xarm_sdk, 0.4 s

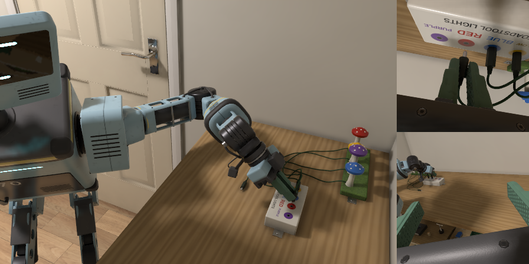R 405 -111 316, 23 97 -7, 97 -22 11, 110. L 343 694 77, 47 58 -66, -77 64 1, 11. Base. Camera 921 326 685, -82 18 -55, 21 98 1
right.set_servo_cartesian([405.4, -111.3, 315.9, 122.0, -82.5, 134.8])
right.set_gripper_position(850)
left.set_servo_cartesian([343.2, 694.3, 76.9, 179.0, 48.5, -130.2])
left.set_gripper_position(89)
base.move(0.0, 0.0, 0.0)

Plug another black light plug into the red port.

right.set_servo_cartesian([405.5, -111.3, 315.8, 122.1, -82.5, 134.7])
left.set_servo_cartesian([342.8, 693.0, 67.9, 179.1, 48.5, -130.2])
left.set_gripper_position(0)
base.move(0.1, 0.0, 0.0)
